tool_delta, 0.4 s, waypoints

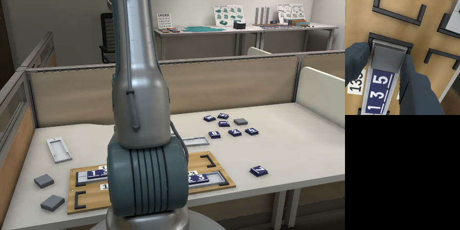R -118 498 800, 3 99 -11, 24 -11 -96, 52. Base. Camera 532, 0 38 93, 100 0 0

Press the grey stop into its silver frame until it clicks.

R500498502500500500489 B500500500
